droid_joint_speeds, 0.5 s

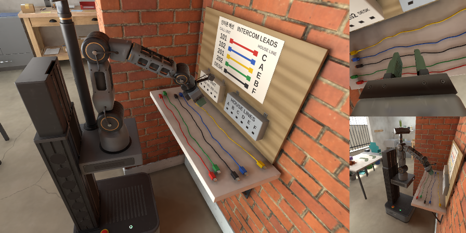R joints 7 -8 123 16 31 -20, 480 -28 154, 58 6 -81, 4 -100 -5, 31. Torso joints 399. Base. Camera 116 -806 679, 24 77 -59, 96 -26 5

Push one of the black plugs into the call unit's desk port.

[-0.10, 0.03, -0.02, -0.05, -0.05, -0.04, 0.67, 0.000, 0.000, 0.000, 0.000]
